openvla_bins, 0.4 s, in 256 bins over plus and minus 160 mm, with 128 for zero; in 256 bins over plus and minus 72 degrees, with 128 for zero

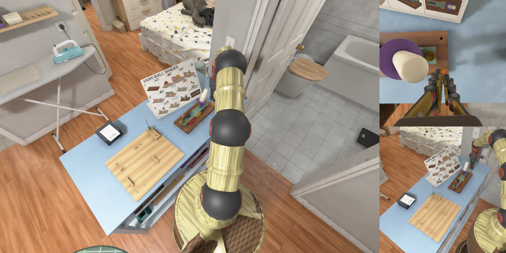R 172 -204 1160, 1 56 83, 67 -62 41, 3. Base. Camera 967, 0 -56 -83

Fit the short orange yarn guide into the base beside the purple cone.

128 132 134 128 128 128 1 128 128 128
